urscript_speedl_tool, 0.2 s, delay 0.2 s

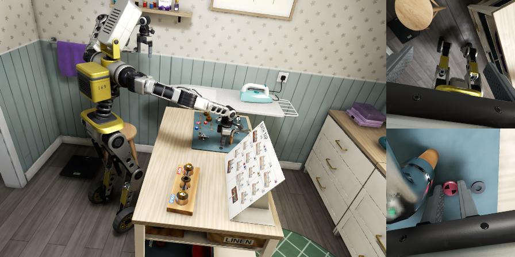R 269 829 1190, 0 100 0, -3 0 -100, 22. L -279 494 1687, 0 100 0, 73 0 -69, 110. Base. Camera 852, 6 53 84, 99 -11 0

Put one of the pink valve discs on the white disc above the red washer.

speedl(in_tool([-0.046, 0.068, -0.184, -0.02, -0.01, 0.16]), a=5) # right
rq_move(211) # right
speedl(in_tool([0.000, 0.000, 0.000, 0.00, 0.00, 0.00]), a=5) # left
rq_move(0) # left
set_base([0.000, 0.000, 0.00])
